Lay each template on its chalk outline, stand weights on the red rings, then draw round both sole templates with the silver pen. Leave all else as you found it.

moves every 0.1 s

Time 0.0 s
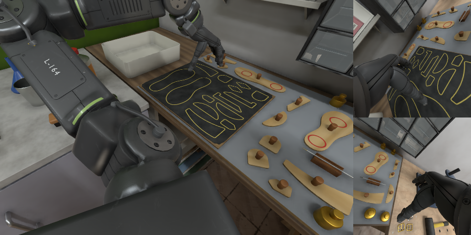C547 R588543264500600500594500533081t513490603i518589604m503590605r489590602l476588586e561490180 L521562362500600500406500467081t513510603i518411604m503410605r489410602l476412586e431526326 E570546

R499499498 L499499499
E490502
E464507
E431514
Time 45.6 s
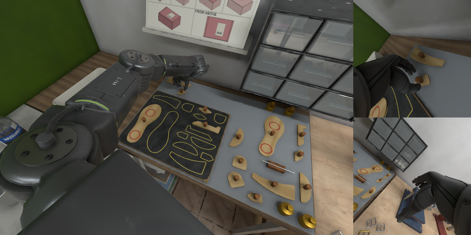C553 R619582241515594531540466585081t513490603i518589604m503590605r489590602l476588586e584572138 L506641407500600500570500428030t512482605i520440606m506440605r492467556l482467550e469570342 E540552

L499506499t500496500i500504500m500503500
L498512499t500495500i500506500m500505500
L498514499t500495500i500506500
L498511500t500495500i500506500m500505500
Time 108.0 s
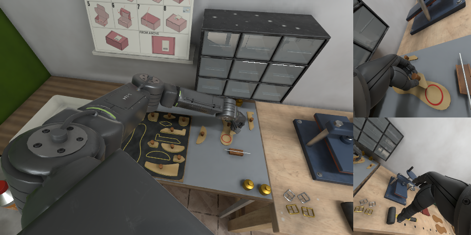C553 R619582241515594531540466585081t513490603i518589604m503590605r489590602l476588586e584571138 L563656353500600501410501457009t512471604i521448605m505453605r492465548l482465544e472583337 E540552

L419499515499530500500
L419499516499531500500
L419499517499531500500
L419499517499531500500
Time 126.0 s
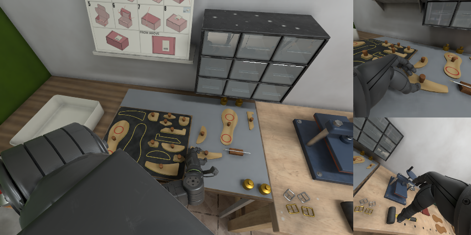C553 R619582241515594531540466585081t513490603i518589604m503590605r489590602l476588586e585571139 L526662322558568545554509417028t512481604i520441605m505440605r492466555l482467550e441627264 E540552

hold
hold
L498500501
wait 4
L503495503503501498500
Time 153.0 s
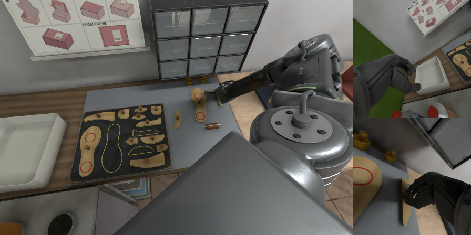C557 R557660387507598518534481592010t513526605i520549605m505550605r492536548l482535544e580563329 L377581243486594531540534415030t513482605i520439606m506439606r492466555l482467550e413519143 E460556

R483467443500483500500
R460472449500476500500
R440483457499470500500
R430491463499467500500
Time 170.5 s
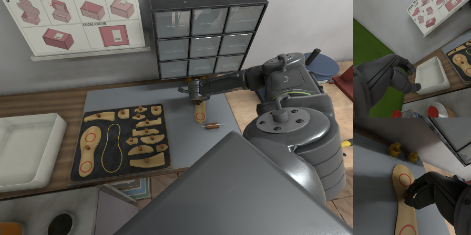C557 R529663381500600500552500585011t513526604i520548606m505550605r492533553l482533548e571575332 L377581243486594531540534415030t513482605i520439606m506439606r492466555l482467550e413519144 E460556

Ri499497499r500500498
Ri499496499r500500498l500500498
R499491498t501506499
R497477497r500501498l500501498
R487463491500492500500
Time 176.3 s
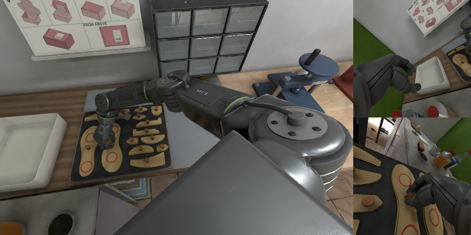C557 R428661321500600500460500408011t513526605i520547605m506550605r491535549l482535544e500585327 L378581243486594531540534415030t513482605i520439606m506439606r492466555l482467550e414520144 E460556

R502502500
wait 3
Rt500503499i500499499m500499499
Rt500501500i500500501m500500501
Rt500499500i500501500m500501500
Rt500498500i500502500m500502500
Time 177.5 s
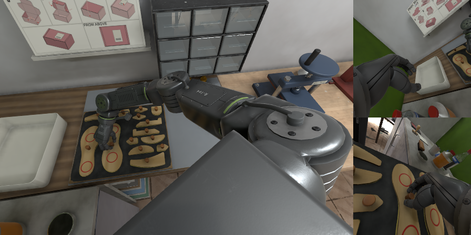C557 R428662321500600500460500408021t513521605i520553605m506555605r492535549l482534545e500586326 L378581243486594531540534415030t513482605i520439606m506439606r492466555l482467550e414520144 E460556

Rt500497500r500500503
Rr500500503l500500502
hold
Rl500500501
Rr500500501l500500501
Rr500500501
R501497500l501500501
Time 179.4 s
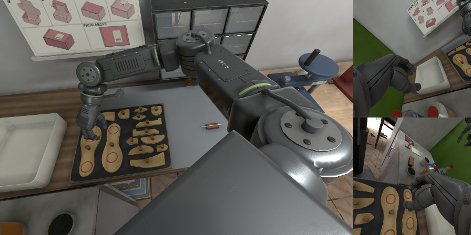C557 R433622315500600500460500409030t513518605i520560605m506560605r492534556l482533550e512564340 L378581243486594531540534415030t513482605i520439606m506439606r492466555l482467550e414520144 E460556

Re499499500
hold
hold
hold
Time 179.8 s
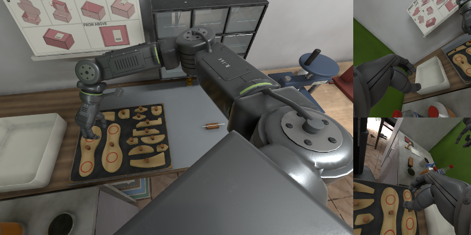C557 R433621315500600500460500409030t513518605i520560605m506560605r492534556l482533550e512563340 L378581243486594531540534415030t513482605i520439606m506439606r492466555l482467550e414520143 E460556

hold
hold
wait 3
B499501498
B498503492
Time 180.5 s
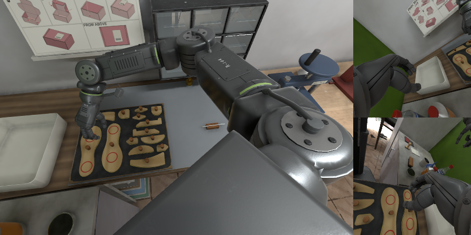C557 R433621315500600500460500408030t513518605i520560605m506560605r492534556l482533550e512563340 L378581243486594531540534415030t513482605i520439606m506439606r492466555l482467550e414520143 E460556

R503499499 B497504489
R502499499 B498502492
hold
hold
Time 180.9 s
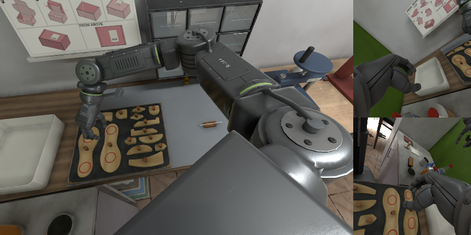C557 R433621315500600500460500408030t513518605i520560605m506560605r492534556l482533550e513563341 L378581243486594531540534415030t513482605i520439606m506439606r492466555l482467550e414520144 E460556

hold
hold
hold
hold
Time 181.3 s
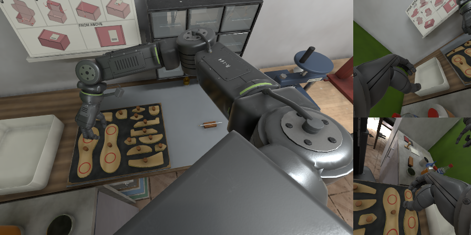C557 R433621315500600500460500408030t513518605i520560605m506560605r492534556l482533550e512563340 L378581243486594531540534415030t513482605i520439606m506439606r492466555l482467550e414520143 E460556

hold
hold
hold
hold
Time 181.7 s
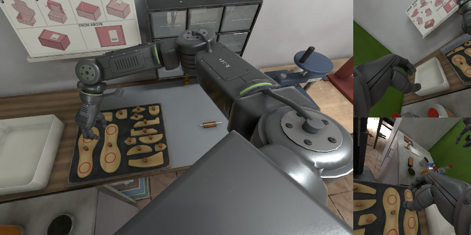C557 R433621315500600500460500409030t513518605i520560605m506560605r492534556l482533550e512563340 L378581243486594531540534415030t513482605i520439606m506439606r492466555l482467550e414520144 E460556

R502504500e499505500 L502504500e499505501
R502512499e499513500 L502511499e499513501
R502521499e499522500 L502521499e498523500
R501529500e499528499 L502529500e496532499
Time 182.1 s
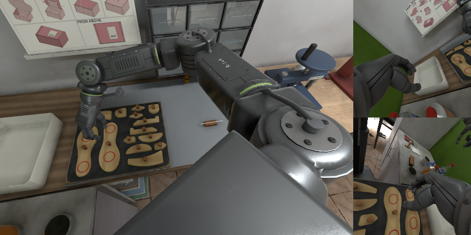C557 R433622315500600500460500408030t513518605i520560605m506560605r492534556l482533550e512562340 L378582243486594531540534415030t513482605i520439606m506439606r492466555l482467550e414519144 E460556

R501532500e498531499 L502533500e495536499
R501531500e499530499 L502531500e496533500
R501527500e499527500 L502526500e498528500
R502524500e499525500 L502524500e499525501
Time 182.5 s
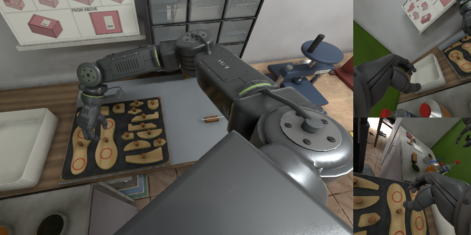C557 R433623315500600500460500408030t513518605i520560605m506560605r492534556l482533550e512563340 L378583243486594531540534415030t513482605i520439606m506439606r492466555l482467550e413521143 E460556

R502521500e500524500 L502521500e501522502
R502515500e500520501 L502516500e502515503
Le502508502
hold
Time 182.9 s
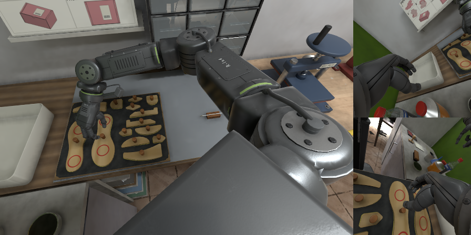C557 R433621315500600500460500409030t513518605i520560605m506560605r492534556l482533550e512563340 L378581243486594531540534415030t513482605i520439606m506439606r492466555l482467550e414519144 E460556

hold
hold
R513503512498507498500t500499500i500502500m500502500
R526505525496514496500t500493500i500508500m500508500
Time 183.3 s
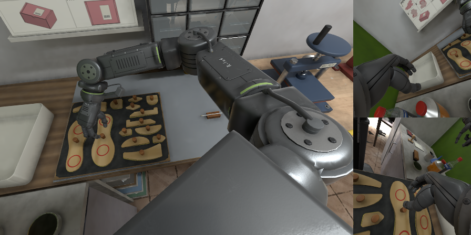C557 R435621317502600499456500410032t513517605i520562605m506561605r492534556l482533550e513563341 L378581243486594531540534415030t513482605i520439606m506439606r492466555l482467550e414520144 E460556

R541507542493525494500t500488500i500512500m500512500e547500511
R551508552491533493500
R556509558488540492500
R557510559486544493500 L502499499
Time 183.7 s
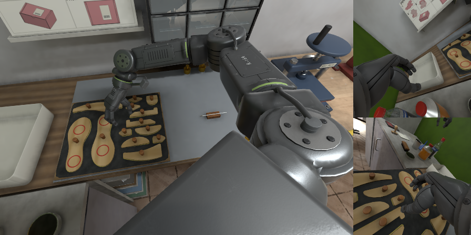C557 R451624333507599486425495433054t513506605i520572605m506572605r492534556l482533550e531564343 L378581243486594531540534415030t513482605i520439606m506439606r492466555l482467550e414520143 E460556

R556510557485546494500e563503497
R554509555484546496500e560501493
R553509553483546499500e556500490
R552509551483547501500
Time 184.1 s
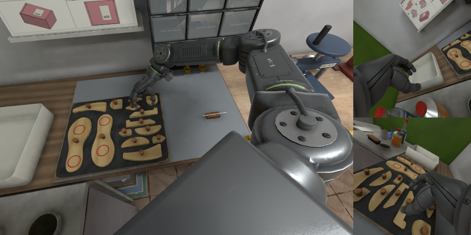C557 R469627351497594465402490483055t513506605i520573605m506572605r492534556l482533550e552565342 L378581243486594531540534415030t513482605i520439606m506439606r492466555l482467550e414520143 E460556

R552509550484547503500
R551509548484547505500
R551509547485546508500
R551509547487547510500
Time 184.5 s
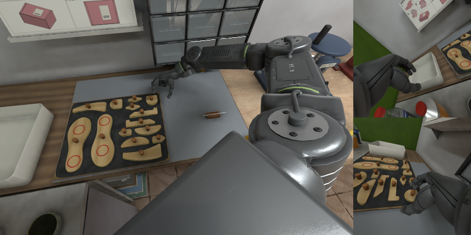C557 R484630368469585457409486539055t513506605i520573605m506573605r492534556l482533550e568566336 L377581243486594531540534415030t513482605i520439606m506439606r492466555l482467550e413520144 E460556

R551509546488547511500e538509476
R550510544490546512500e533514476
R546509540492541512500e529521473
R541508535495536512500e523525474
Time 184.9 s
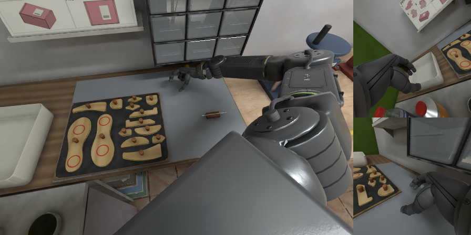C557 R500633383439574472442483580055t513506605i520573605m506573605r492534556l482533550e580570328 L377581243486594531540534415030t513482605i520439606m506439606r492466555l482467550e413520144 E460556

R537507532497533511500e518530474
R540508536498536513500e515538469
R548509543499541515500e509548465
R556512548500544516500e499557463
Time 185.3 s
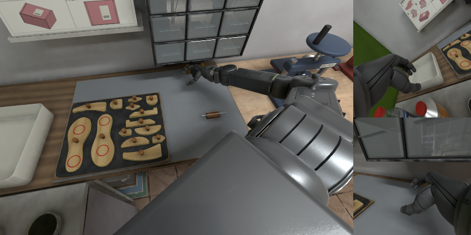C557 R513635397422563500483480597055t513506605i520573605m506573605r492534556l482533550e585581318 L377581243486594531540534415030t513482605i520439606m506439606r492466555l482467550e413520144 E460556

R560515550502544515500e486561465
R561518550504539513500e472560474
R560520548504532511500e458553487
R552519541503521507500e456535503
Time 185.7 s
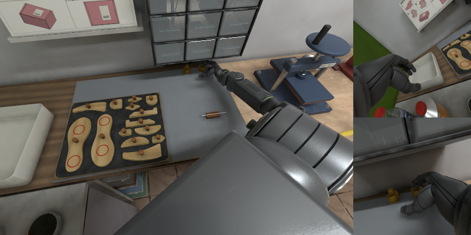C557 R534639416421550536528477593054t513506605i520572605m506572605r492534556l482533550e579599310 L377581243486594531540534415030t513482605i520439606m506439606r492466555l482467550e413520144 E460556

R541517533e460516517
R526515520i498502500e472504518
hold
hold
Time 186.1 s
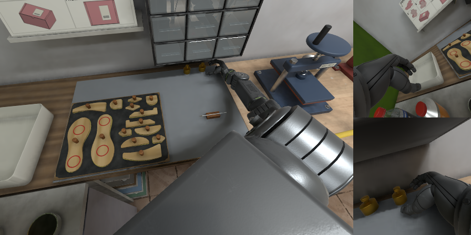C557 R543643423422549540534478591054t513506605i520572605m506572605r492534556l482533550e568603314 L377581243486594531540534415030t513482605i520439606m506439606r492466555l482467550e413520143 E460556

hold
hold
R499499499
hold
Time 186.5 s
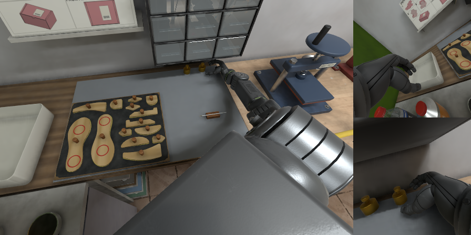C557 R542643423423549541534477591054t513506605i520572605m506572605r492534556l482533550e568603315 L377581243486594531540534415030t513482605i520439606m506439606r492466555l482467550e413520144 E460556

hold
R493500502
R485501505
R480502507
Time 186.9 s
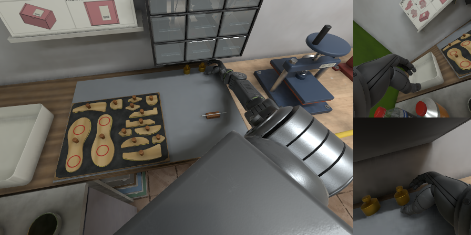C557 R539644424423549540533477591054t513506605i520572605m506572605r492534556l482533550e566603316 L377581243486594531540534415030t513482605i520439606m506439606r492466555l482467550e413520144 E460556

R480502507
R484501505
R489501503
hold
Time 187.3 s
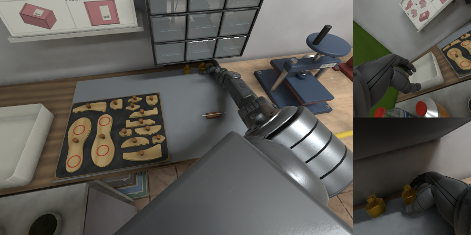C557 R534645426423549540534477591054t513506605i520572605m506572605r492534556l482533550e562604318 L377581243486594531540534415030t513482605i520439606m506439606r492466555l482467550e413520143 E460556

R498499500
hold
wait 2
Rt500502500i500497500m500497500
Rt500504500i500494500m500495500
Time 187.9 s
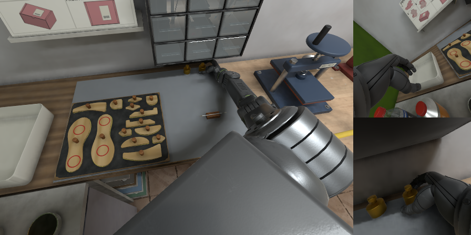C557 R534645426423549540534477591054t513506605i520572605m506572605r492534556l482533550e561604318 L377581243486594531540534415030t513482605i520439606m506439606r492466555l482467550e413520144 E460556

Rm500495500
Rt500504500i500495500m500495500
Rt500504500i500495500m500495500
Rt500504500i500495500m500495500
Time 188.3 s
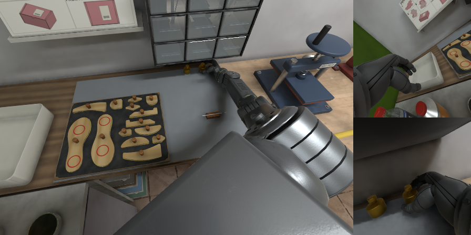C557 R534645426423549540534477591042t513511605i520565605m506565605r492534556l482533550e561604318 L377581243486594531540534415030t513482605i520439606m506439606r492466555l482467550e413520144 E460556

Rt500504500i500495500m500495500
Rt500504500i499500500m500495500
Rt500504500m500495500
Rt500502500i499498500m500499500
Rt500509498i500495499m500497498r500500499l500500499
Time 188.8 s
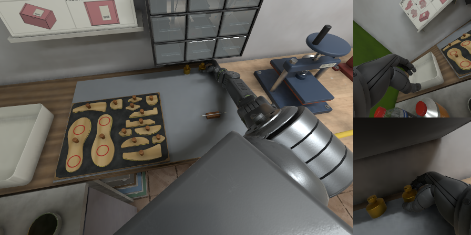C557 R534644426423549540534477591036t513514605i520563605m506561606r492534556l482533550e561604318 L377581243486594531540534415030t513482605i520439606m506439606r492466555l482467550e413520144 E460556

Rt500515497i500492499m499494497r500500497l501500498
Rt501517496i499492498m499492497
Ri499491499m499491498l501501498
Rt501513498i499492499m500492498r500500498l501500498
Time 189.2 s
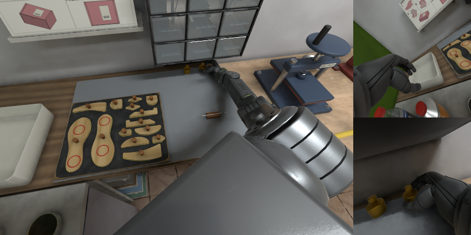C557 R534644426423549540534477591032t513516604i520561605m505560605r492534553l483533548e561604318 L377581243486594531540534415030t513482605i520439606m506439606r492466555l482467550e413520144 E460556

Rt500512498i499493499m500493498r500500498
Rr500500498l500500498
Rr500500498l500500498
hold
Rr500500498l500500498
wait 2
Rr500501498l500501499
hold
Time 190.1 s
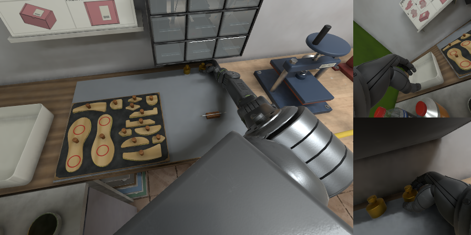C557 R534644426423549540534477591033t513515604i519560605m505560605r492534548l482534543e561604318 L377581243486594531540534415030t513482605i520439606m506439606r492466555l482467550e413520144 E460556

hold
R493497486
R486492471
R478479454500497500500t501514497r499501500l500501500
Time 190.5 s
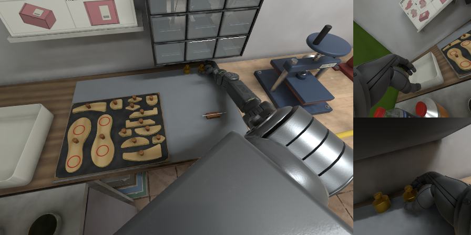C557 R532644421423549541534477591032t512515604i519560605m505560605r492535547l482534543e565605314 L377581243486594531540534415030t513482605i520439606m506439606r492466555l482467550e413520143 E460556

R471467445500493501500t502516497i500492498m500492498
R458465442500488501500t503518496m500491497
R445472445500484501500i499491498r500501499
R435483451500482501500t503518496i499493499m500490497
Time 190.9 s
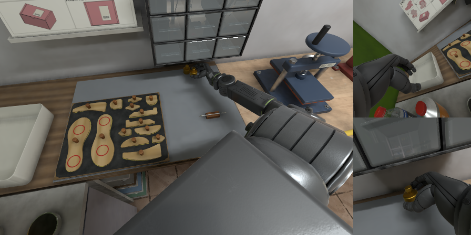C557 R517634403418549531522477595031t512516604i520558605m505560605r491536547l482535543e583598307 L377581243486594531540534415030t513482605i520439606m506439606r492466555l482467550e413520144 E460556

R430491456500480501500
R429496458500478501500
R429497458500476500500
R429497458500475500500
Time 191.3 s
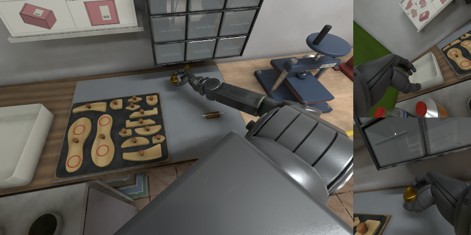C557 R493633388413549510498478598031t512516604i520558605m505560606r491536547l482535543e582596309 L377581243486594531540534415030t513482605i520439606m506439606r492466555l482467550e413520143 E460556

R429496458500475500500
R429497459500474500500
R428497459501474500500e466502525
R428497459501474500500e461503526
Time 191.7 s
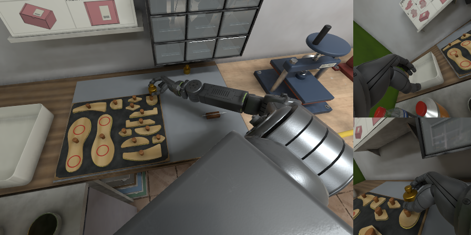C557 R468633373414549484470478593031t512516604i520558605m505560606r491536547l482535543e573597317 L377581243486594531540534415030t513482605i520439606m506439606r492466555l482467550e413520143 E460556

R428497459501474500500e455502526
R428497459500474500500e450503523
R428496460500474500500e443504520
R427496460501475500500e438505517
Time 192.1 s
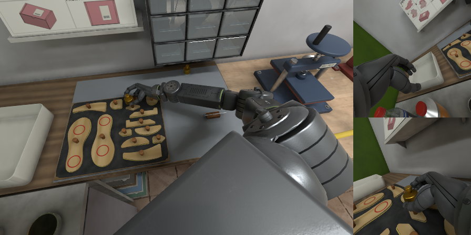C557 R445633359422548459445478580031t512516604i520558605m505560606r491536547l482535543e558599324 L377581243486594531540534415030t513482605i520439606m506439606r492466555l482467550e413520143 E460556

R427496459501476500500e433504513
R427496459501477500500e429503507
R427497459501478500500e424501501
R427499458501480500500e420500494
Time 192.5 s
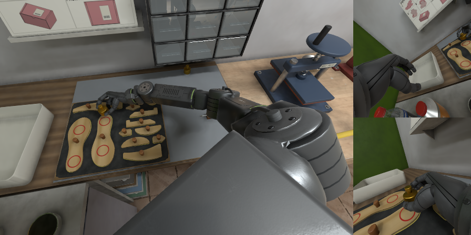C557 R420633344436548441425478563031t512516604i520558605m505560606r491536547l482535543e535600327 L378581243486594531540534415030t513482605i520439606m506439606r492466555l482467550e414520143 E460556

R429502459501483500500t504518496i498493498e417498486
R439510464501487500500e422498478
R452519472501491500500e429497473
R472520482500495500500
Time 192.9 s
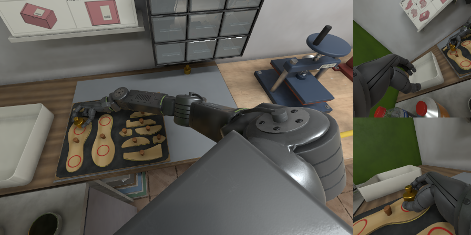C557 R401637333446549431416477550030t514516604i520558605m504560605r491536547l482535543e510600321 L378581243486594531540534415030t513482605i520439606m506439606r492466555l482467550e414520143 E460556

R488515491
R499509498t501518496
R502506500
hold
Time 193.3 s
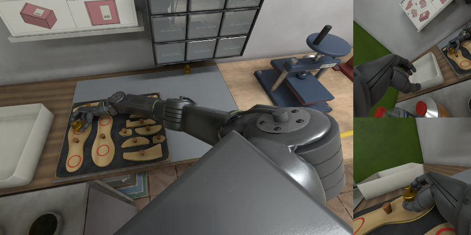C557 R398641331446548431416477549030t514516604i520558605m504560605r491536547l482535543e502600317 L378581243486594531540534415030t513482605i520439606m506439606r492466555l482467550e414520143 E460556

hold
hold
hold
hold
R502499500500500500500
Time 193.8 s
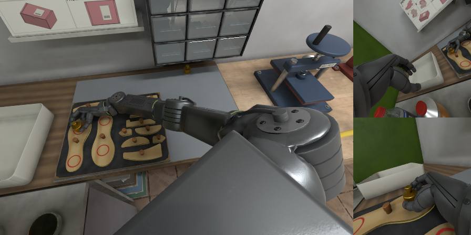C557 R398641331446548431416477549030t514516604i520558605m505560605r491536547l482535543e501600317 L378581243486594531540534415030t513482605i520439606m506439606r492466555l482467550e414520144 E460556

hold
Rt500518496m501490496
hold
hold
hold
